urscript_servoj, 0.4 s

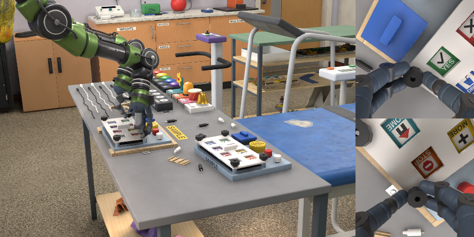R joints -17 27 42 -22 -96 -38, 546 -117 862, 5 8 -100, 54 84 9, 14, tips 0 -16 145, 12 14 146, -12 17 147. L joints -9 27 43 22 -96 38, 547 117 863, 8 5 -100, -84 -53 -9, 15, tips 0 16 145, 12 -15 146, -12 -17 146. Torso joints 823. Base. Camera 196 -1605 1387, 29 91 -30, 95 -31 -3
servoj([-0.2884, 0.4724, 0.7366, -0.3839, -1.6817, -0.6568]) # right
rq_move(226) # right
set_thumb([0.000, -0.016, 0.145]) # right
set_index([0.012, 0.014, 0.146]) # right
set_middle([-0.012, 0.017, 0.147]) # right
servoj([-0.1525, 0.4678, 0.7490, 0.3842, -1.6839, 0.6619]) # left
rq_move(225) # left
set_thumb([0.000, 0.016, 0.145]) # left
set_index([0.012, -0.015, 0.146]) # left
set_middle([-0.012, -0.017, 0.146]) # left
set_torso([0.823])
set_base([0.000, 0.000, 0.0000])

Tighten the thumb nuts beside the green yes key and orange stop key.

servoj([-0.1990, 0.5278, 0.6461, 0.1062, -1.7687, 0.1654]) # right
rq_move(255) # right
set_thumb([0.000, -0.002, 0.139]) # right
set_index([0.012, 0.001, 0.141]) # right
set_middle([-0.012, 0.001, 0.141]) # right
servoj([-0.2356, 0.5325, 0.6374, -0.1076, -1.7694, -0.1682]) # left
rq_move(254) # left
set_thumb([0.000, 0.000, 0.138]) # left
set_index([0.012, -0.003, 0.142]) # left
set_middle([-0.012, -0.006, 0.142]) # left
set_base([0.000, 0.000, -0.0001])
